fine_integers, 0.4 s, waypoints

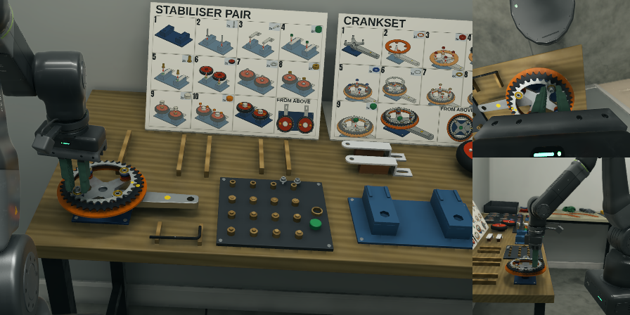R 412 -59 80, 0 0 -100, 24 97 0, 18. Base. Camera -441 -231 737, 81 -11 -57, -10 -99 5
41207,-5859,7969,-3758,-31182,64,1779,0,0,0

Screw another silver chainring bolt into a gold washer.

41151,-5789,8027,-3734,-31176,66,145,17,19,0
